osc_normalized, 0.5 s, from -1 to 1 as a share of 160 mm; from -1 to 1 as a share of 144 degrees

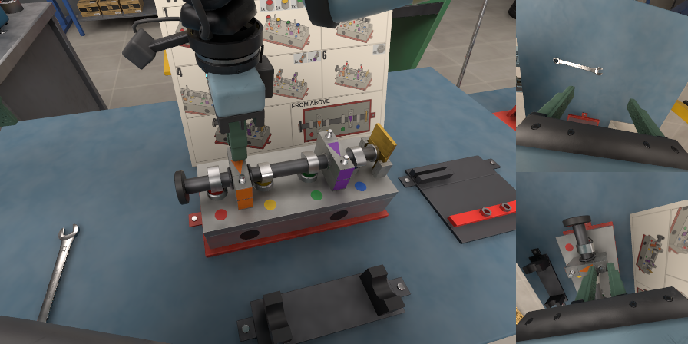R 452 73 986, 0 0 -100, 92 39 0, 21. L 362 336 1038, -1 1 -100, 94 35 -1, 96. Base. Head 8 51. Camera 212 10 1231, 62 8 -78, 13 -99 0

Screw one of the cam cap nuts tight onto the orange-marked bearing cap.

[-0.007, 0.005, 0.003, 0.002, 0.001, 0.438, 0.62, 0.000, 0.000, 0.000, 0.000, 0.000, 0.000, -0.74, 0.000, 0.000, 0.000, 0.000, 0.000]
